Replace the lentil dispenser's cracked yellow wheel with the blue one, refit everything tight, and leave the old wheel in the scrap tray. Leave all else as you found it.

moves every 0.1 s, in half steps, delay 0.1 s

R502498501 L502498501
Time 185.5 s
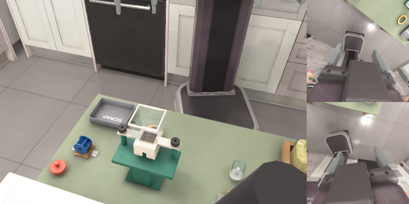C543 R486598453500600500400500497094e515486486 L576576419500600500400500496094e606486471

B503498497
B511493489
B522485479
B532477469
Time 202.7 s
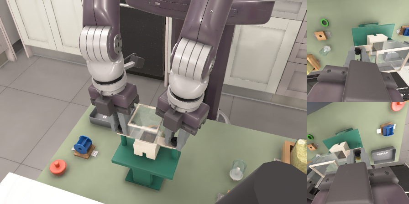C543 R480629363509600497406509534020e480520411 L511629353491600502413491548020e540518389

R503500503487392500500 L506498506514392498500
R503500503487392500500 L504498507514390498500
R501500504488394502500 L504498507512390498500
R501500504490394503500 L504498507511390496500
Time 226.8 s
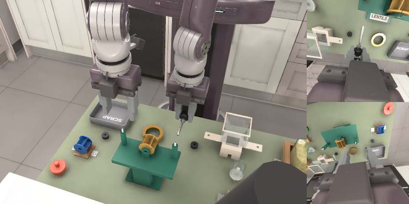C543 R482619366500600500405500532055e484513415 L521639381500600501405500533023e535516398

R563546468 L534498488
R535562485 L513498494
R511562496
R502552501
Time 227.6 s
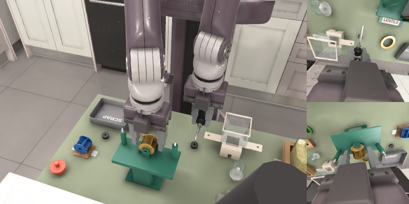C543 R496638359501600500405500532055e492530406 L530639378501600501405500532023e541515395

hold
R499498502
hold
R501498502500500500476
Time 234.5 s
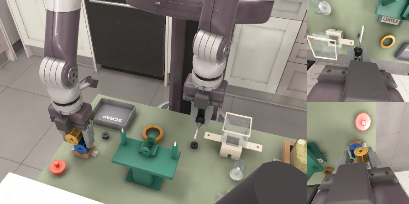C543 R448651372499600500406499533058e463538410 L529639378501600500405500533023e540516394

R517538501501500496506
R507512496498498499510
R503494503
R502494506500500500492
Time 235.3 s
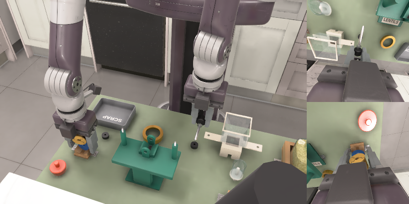C543 R450657372500600500405500532055e463542409 L529639378501600501405500532023e541515394

hold
R501494502500498500500
R501488502500494500500
R500482500498490501500
R500478500498486501500
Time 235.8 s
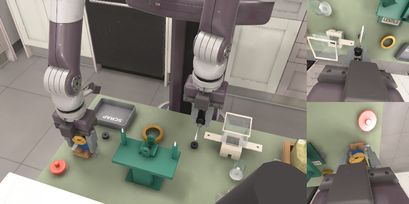C543 R450656372500600501405500531055e463541409 L529639378501600501405500532023e540515394

R501478502500486500500
R501480502500488500500
R501480502500488500500
R500480500500488500500
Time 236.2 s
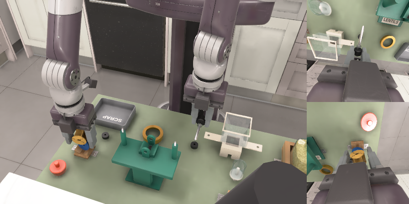C543 R450652372500600500402500521055e463538410 L529639378501600501405500532023e540515394

R500486500502490499500
hold
R502496501500500500500
hold
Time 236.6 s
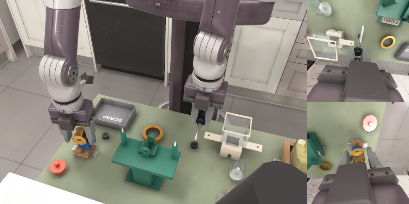C543 R450649372500600500401500515055e463536411 L529639378501600501405500532023e540515394

R501498502
R501498502500500500475
hold
hold
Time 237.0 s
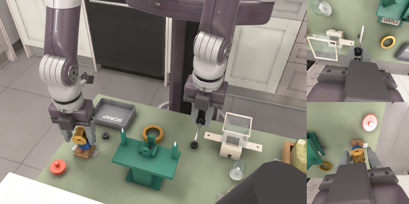C543 R450649372500600500401500515046e463535411 L530639378501600501405500532023e540515394

hold
R500492500
R500482500
R505470509500500500490
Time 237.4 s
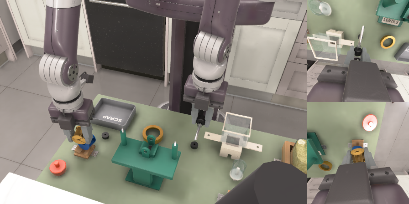C543 R450648372500600500401500515038e463535411 L529639378501600501405500532023e540515394

R513460521500502500500
R524464543500506500500
R538482568500512500500
R548498590500516500500
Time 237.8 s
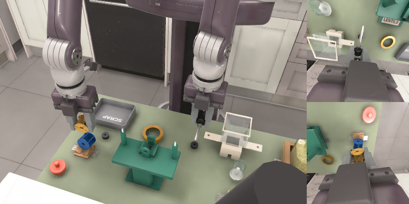C543 R453641378500600500402500518037e465527414 L529639378501600501405500532023e540515394

R555504598502516499500
R552510595502514499500
R545524585502512499500
R533536561500510500500
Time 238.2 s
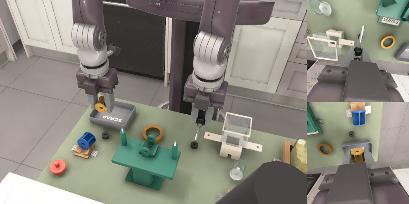C543 R464643397500600500404500529037e469520420 L530639378501600501405500532023e540515394

R518542530
R505534511
hold
R501502502500500500500
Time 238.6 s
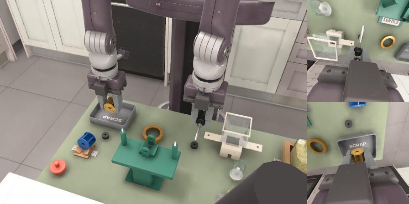C543 R467651403500600500405500532037e471526419 L529639378501600501405500532023e540515394

hold
hold
R500512500
R500526500
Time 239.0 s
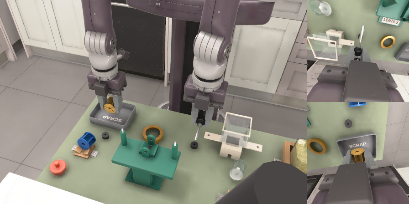C543 R467651403500600500405500532037e471526419 L530639378501600501405500532023e540515394

R500528500
R501522502
R502518501
R502514501
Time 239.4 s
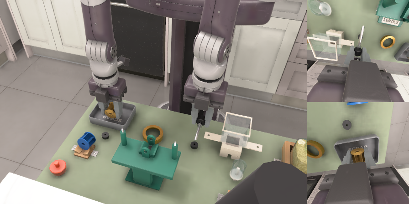C543 R467657403500600500405500532037e470531417 L529639378501600501405500532023e540515394

R501508502
hold
hold
R501500502500500500519
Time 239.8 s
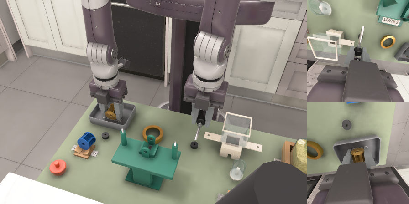C543 R467659403500600500405500532037e470533416 L530639378501600501405500532023e540515394

R502498501
hold
hold
R501494502
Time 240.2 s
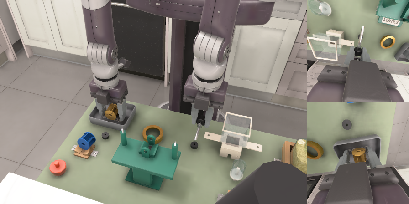C543 R467659403500600500405500532056e470533416 L529639378501600501405500532023e540515394

R501488502
R500474500
R500458500
R497436497500496500500
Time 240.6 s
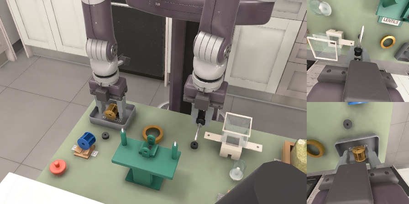C543 R467655403500600500405500532056e470530417 L529639378501600501405500532023e540515394

R495424491498484501500
R485438471495452504500
R473464454494422506500
R468486443494406508500
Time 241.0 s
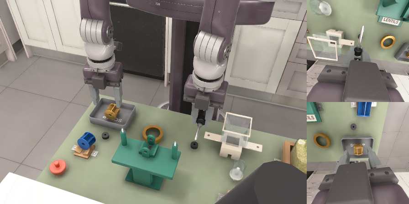C543 R465642399499600497400499509056e471519421 L530639378501600501405500532023e540515394

R467494439492402509500
R467498439493400511500
R467498441494402514500
R468504445495406516500
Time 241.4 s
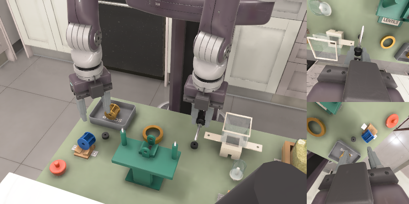C543 R458641386496600491419492442056e468520419 L529639378501600501405500532023e540515394

R473510452494418514500
R482520470495446510500
R491526486497474505500
R499520498
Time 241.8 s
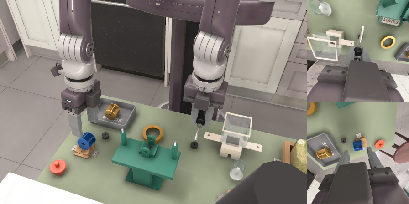C543 R453645377494599485458484411056e466525416 L529639378501600501405500532023e540515394

hold
hold
hold
hold
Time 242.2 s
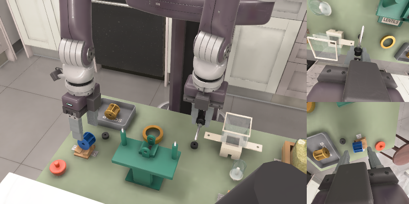C543 R453646377494599485460484410056e466527415 L530639378501600501405500532023e540515394

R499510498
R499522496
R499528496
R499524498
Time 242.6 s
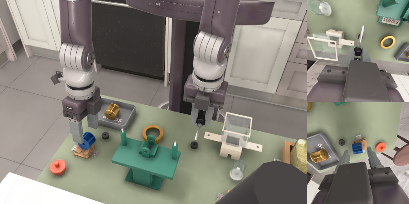C543 R452650376494599485459484410056e465529414 L530639378501600501405500532023e540515394

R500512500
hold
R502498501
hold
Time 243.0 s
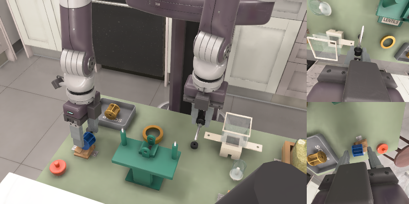C543 R452652376494599485459484410056e465532413 L529639378501600501405500532023e540515394

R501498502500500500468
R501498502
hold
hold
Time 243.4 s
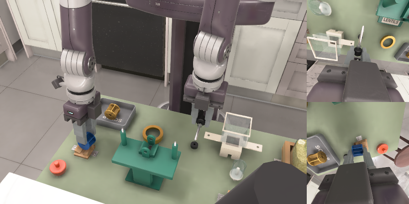C543 R452652376494599485459484410032e465532413 L529639378501600501405500532023e540515394

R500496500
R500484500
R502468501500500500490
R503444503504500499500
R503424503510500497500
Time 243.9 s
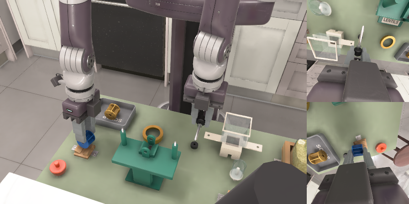C543 R452649376494599485459484410032e465530414 L529639378501600501405500532023e540515394

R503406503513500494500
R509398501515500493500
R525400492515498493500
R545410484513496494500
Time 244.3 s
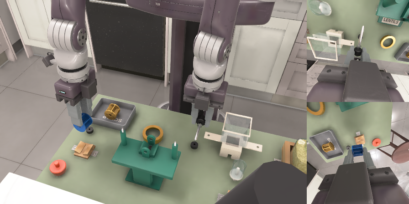C543 R453631377497600492459492409032e467516418 L529639378501600501405500532023e540515394

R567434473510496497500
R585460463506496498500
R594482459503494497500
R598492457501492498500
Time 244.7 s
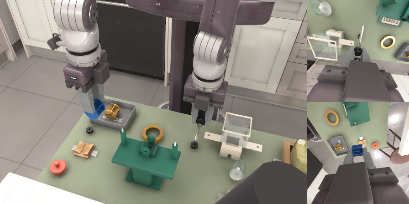C543 R466617371499600499461499408032e476509419 L530639378501600501405500532023e540515394

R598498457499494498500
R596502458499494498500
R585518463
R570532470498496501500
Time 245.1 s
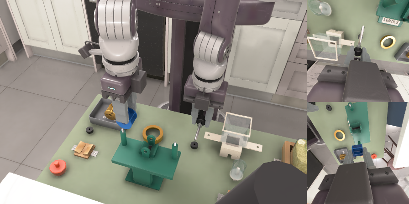C543 R486617362500600500466500406032e486513414 L530639378501600501405500532023e540515394

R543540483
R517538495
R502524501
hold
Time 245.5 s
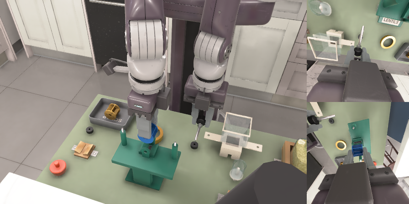C543 R496624358499600500467500406032e492520410 L530639378500600501405500532023e540515394

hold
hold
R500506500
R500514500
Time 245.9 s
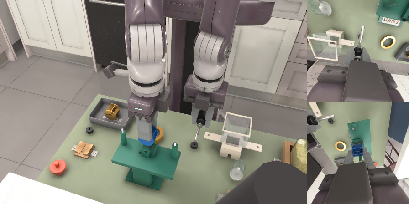C543 R496625358499600500467499405032e492521409 L530639378501600501405500532023e540515394

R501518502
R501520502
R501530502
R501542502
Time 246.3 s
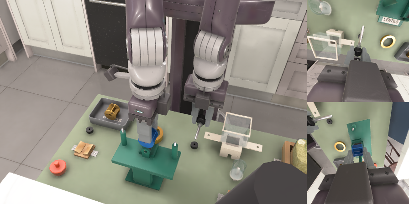C543 R496627358499600499467498406032e492522409 L530639378500600501405500532023e540515394

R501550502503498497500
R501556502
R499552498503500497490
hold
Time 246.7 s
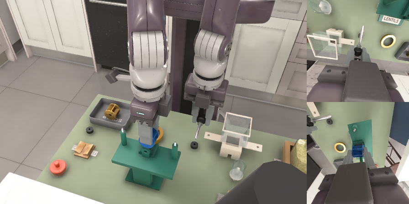C543 R497630359499600499468499405035e492524408 L530639379500600500405500532023e540516394

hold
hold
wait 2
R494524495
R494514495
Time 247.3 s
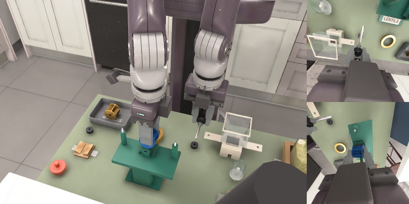C543 R497630359499600499467499405035e492525408 L530639379500600500405500532023e540516394

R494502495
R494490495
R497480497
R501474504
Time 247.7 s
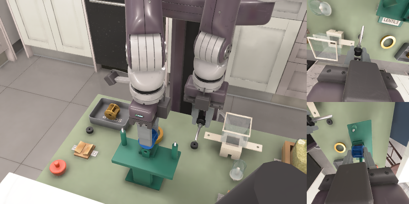C543 R496630358500600500468500405035e492524408 L530639378501600501405500532023e541516394

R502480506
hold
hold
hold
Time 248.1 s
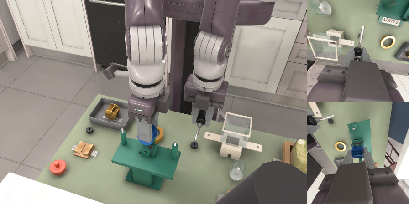C543 R496626358500600500468499405035e492521409 L530639378501600501405500532023e540515394

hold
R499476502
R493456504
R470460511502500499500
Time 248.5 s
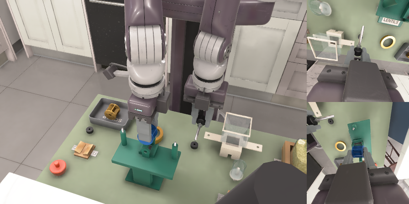C543 R496625358500600499468499405035e492520410 L530639378501600501405500532023e540515394

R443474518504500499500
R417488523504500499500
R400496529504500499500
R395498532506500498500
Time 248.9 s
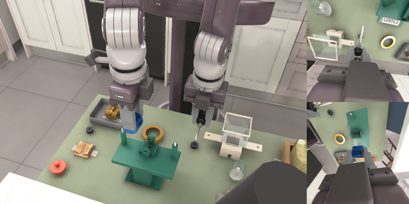C543 R485619361501600501468501405035e485515412 L530639378500600501405500532023e541515394

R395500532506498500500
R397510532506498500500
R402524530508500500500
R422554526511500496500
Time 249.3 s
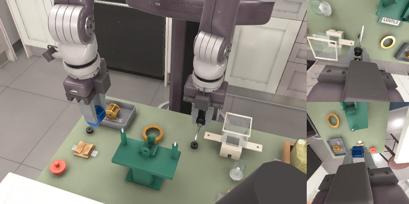C543 R463619367502600505468506405035e472515414 L530639378500600501405500532023e541515394

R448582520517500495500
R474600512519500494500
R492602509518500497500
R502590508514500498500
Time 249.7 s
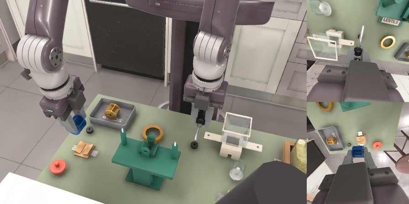C543 R450635371507598517469518407035e463530409 L529639378501600501405500532023e541515394

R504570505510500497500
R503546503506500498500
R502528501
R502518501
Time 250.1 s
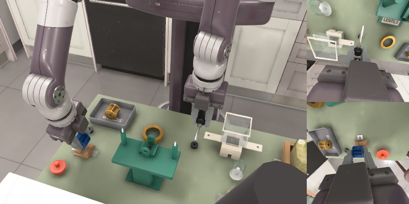C543 R450650372509596525469527409035e461547405 L529639378501600501405500532023e540515394

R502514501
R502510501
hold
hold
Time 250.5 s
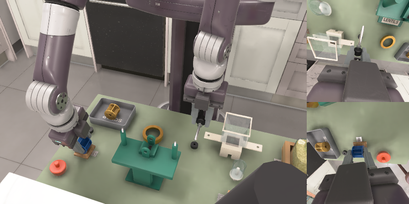C543 R451653372509596525469527409035e461550405 L529639378501600501405500532023e540515394

R501500502500500500513
hold
hold
hold
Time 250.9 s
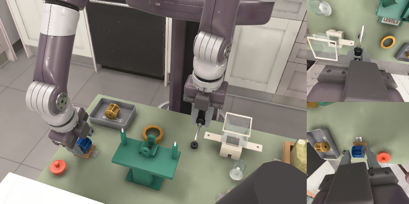C543 R450654372509596525469527409048e461550405 L529639378501600501405500532023e540515394

R502496501498500501500
R502496501496500501500
R501496502492500502500
R501496502490500503500
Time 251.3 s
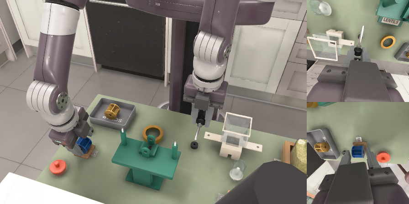C543 R451653372508597524469525408048e462549405 L529639378501600501405500532023e540515394

R500494500485500505500
R501494502479500506500
R500492500478500509500
R500492500480500508500
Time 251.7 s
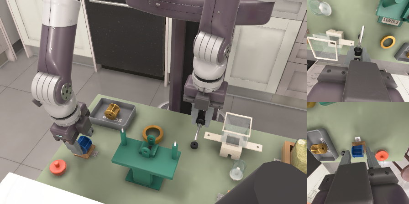C543 R450653372505599513468514406048e462543407 L529639378501600501405500532023e540515394

R502492499483500505500
R501494502489500504500
R501496502494500502500
hold
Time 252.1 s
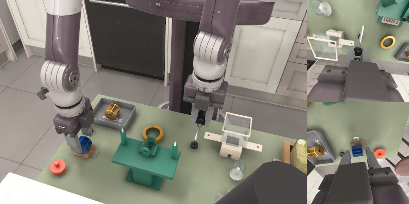C543 R450652371501600501468501405048e463537409 L530639378501600501405500532023e540515394

hold
R501498502500500500476
hold
hold
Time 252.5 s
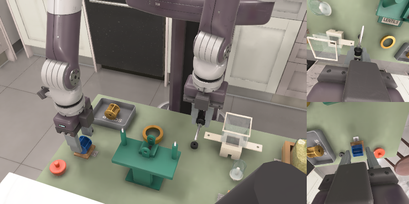C543 R450652372501600500468500405048e463537409 L529639378501600501405500532023e540515394

hold
R502496499
R502484499
R501468502
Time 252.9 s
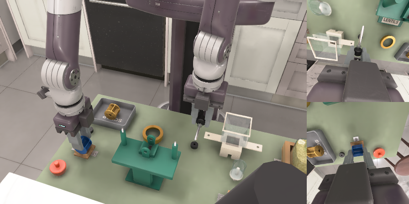C543 R450651371501600500468500405032e463537409 L529639378501600501405500532023e540515394

R501444502
R501422502
R504406501
R510398499
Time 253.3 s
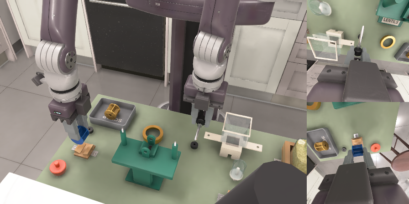C543 R450638371500600500468500405032e464528412 L529639378501600501405500532023e540515394

R529402493
R550412487
R575438479
R592464474
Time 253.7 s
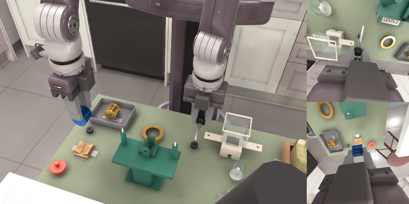C543 R458619369500600500468500405032e469514417 L529639378501600501405500532023e540515394

R599484470500500500500
R602494471
R604500470
R600502471
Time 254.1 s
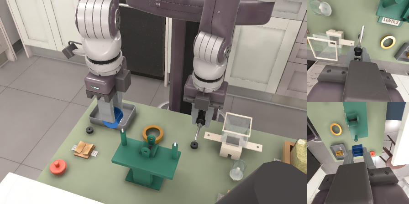C543 R478617363500600500468500405032e481512415 L530639378501600501405500532023e540515394

R587520476
R570538483
R541546490
R516540497
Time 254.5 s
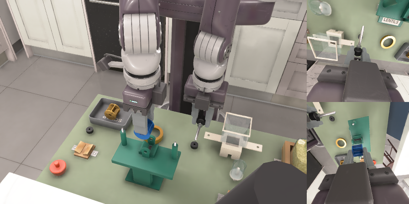C543 R495622359500600501468500405032e491518411 L530639378501600501405500532023e540515394

R502524501
hold
hold
hold
R501500502
